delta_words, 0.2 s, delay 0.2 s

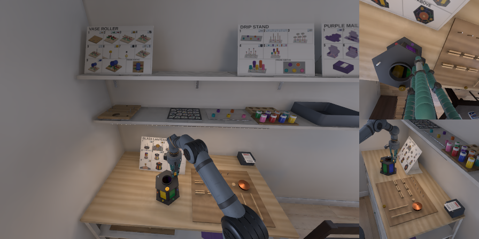R -35 763 595, 0 100 0, 61 0 79, 24. Base. Camera 919, 0 47 89, 100 0 0

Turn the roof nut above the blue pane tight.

R away 1 cw 55 close 6 B500500500
